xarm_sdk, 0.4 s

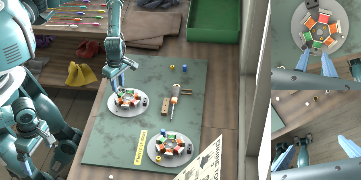R 360 -329 207, 0 0 -100, 0 -100 0, 110. L 395 190 82, 0 1 -100, -31 -95 -1, 31. Base. Camera 1041 -1035 1301, -31 67 -67, 92 38 -5
right.set_servo_cartesian([360.1, -329.0, 206.7, 180.0, 0.0, 0.0])
right.set_gripper_position(850)
left.set_servo_cartesian([394.9, 189.6, 82.4, -179.6, 0.0, -18.0])
left.set_gripper_position(239)
base.move(0.0, 0.0, 0.0)

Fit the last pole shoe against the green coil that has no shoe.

right.set_servo_cartesian([360.2, -329.1, 206.7, 180.0, 0.0, 0.0])
left.set_servo_cartesian([394.7, 189.5, 74.8, -179.4, 0.0, -18.3])
left.set_gripper_position(0)
base.move(-0.1, 0.2, 0.0)
